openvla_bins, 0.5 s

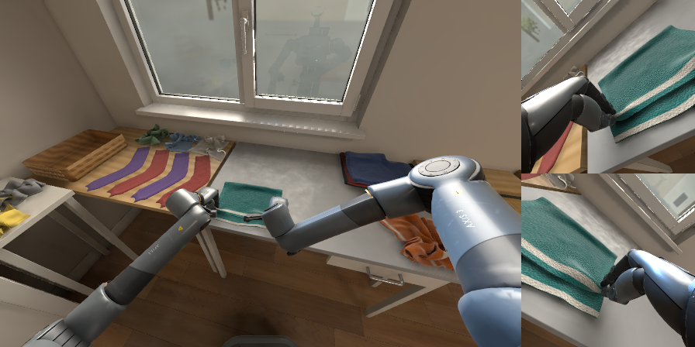R 56 167 693, 3 64 77, 20 -75 63, 0, tips 16 40 123, 24 54 126, 6 46 123, -13 48 121. L -190 137 726, 3 64 77, -20 75 -63, 0, tips 15 -36 124, 24 -50 125, 6 -53 126, -13 -48 121. Base. Head 0 42. Camera 1383, 0 -74 -67

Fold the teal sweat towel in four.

128 131 128 128 127 127 0 128 126 129 128 129 128 128 129 129 128 128 128 128 131 128 128 129 129 0 127 129 129 128 127 129 128 127 129 128 127 128 128 128 128 128 128
